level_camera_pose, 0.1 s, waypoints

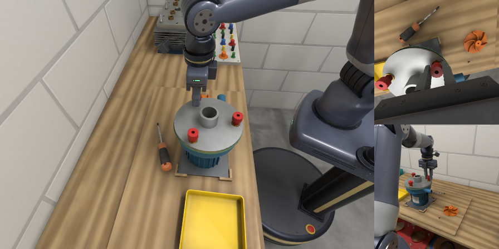R 24 383 398, 0 100 0, 9 0 100, 26. Base. Camera 596, 0 78 62, 100 0 0
R506596350500600500509500600026 B500500500

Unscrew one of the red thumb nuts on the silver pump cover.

R506596350499600500576500565036
